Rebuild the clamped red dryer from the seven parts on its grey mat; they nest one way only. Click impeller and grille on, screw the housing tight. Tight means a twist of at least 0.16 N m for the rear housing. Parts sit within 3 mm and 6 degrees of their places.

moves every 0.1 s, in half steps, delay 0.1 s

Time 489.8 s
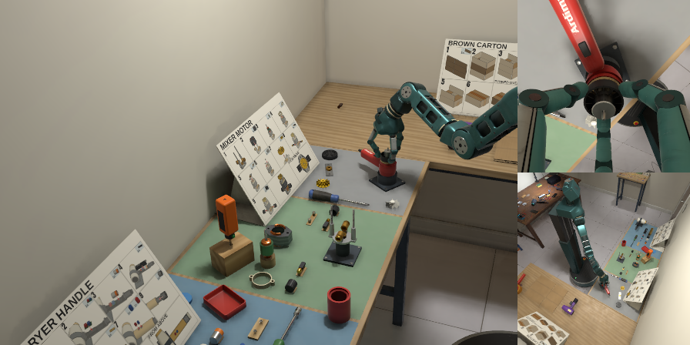C531 R588753688500600500593500462042t500470652i525515652m475514652e634709624

hold
Rt500507498i491494497m508496497
R500498500t500501500i499500500m501500500
Rt500499500i501500500m499500500
R500494500t500498500i501501500m499501500
R500480500t500498500i501501500m498501500
R500462498t500498500i502501500m498501500
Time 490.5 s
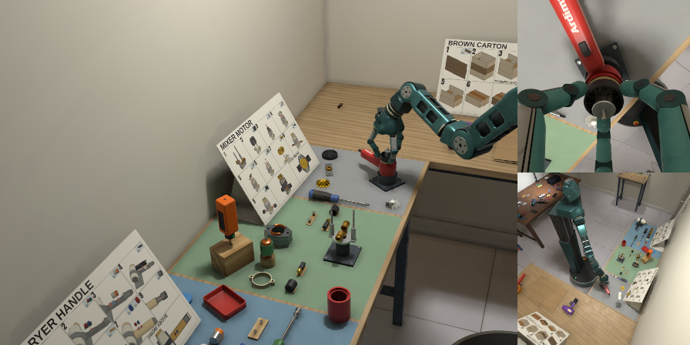C531 R588753688500600500593500462046t500468652i527516653m473515653e634709624

R499444490502500502500t500493500i506504500m493504500
R498438476504498502500t500495500
R497458442509496507500t500496500
R495486409513492511500
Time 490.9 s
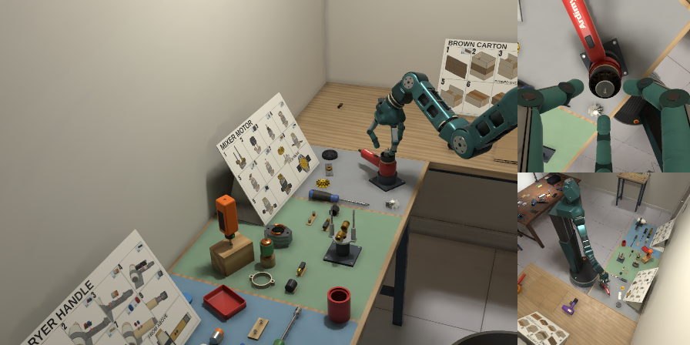C531 R588742686499600502593502463057t500463652i532518653m468518653e634709624

R496514397515490511500
R496536403511488509500
R496564423502486500500
R494584443491488491500
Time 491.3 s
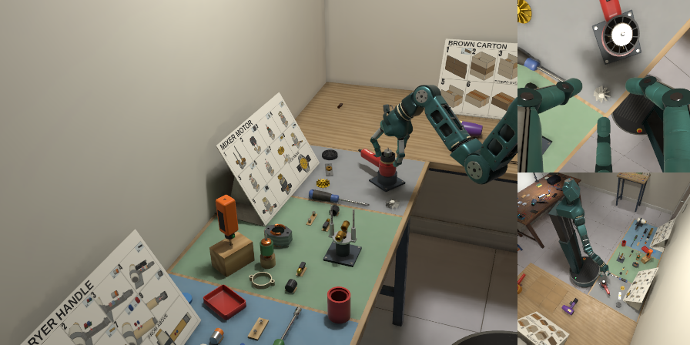C531 R587744666490599512594513470061t500462652i534519653m466519653e641721606

R495588459485490489500
R496582470485492489500
R498566478489494491500
R499546484492496493500
